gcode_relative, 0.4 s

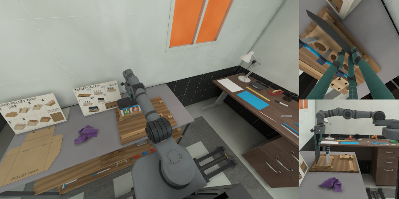R 764 67 166, 9 0 -100, 100 2 9, 25. Base. Camera 15 142 919, 64 -23 -73, -34 -94 0

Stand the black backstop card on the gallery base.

G91 G1 X-1.4 Y-0.7 Z16.0
